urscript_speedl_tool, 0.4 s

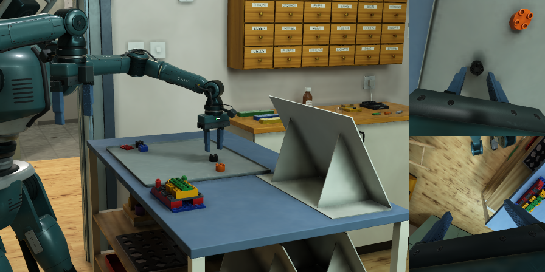R -298 217 1229, 0 100 0, 33 0 95, 110. L 35 447 1882, 1 100 0, -81 0 -58, 44. Base. Camera 503, 0 21 98, 100 0 0

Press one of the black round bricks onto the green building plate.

speedl(in_tool([0.000, 0.000, 0.000, 0.00, 0.00, 0.00]), a=5) # right
rq_move(0) # right
speedl(in_tool([0.001, -0.001, 0.069, -0.01, 0.02, -0.01]), a=5) # left
rq_move(154) # left
set_base([0.000, 0.000, 0.000])
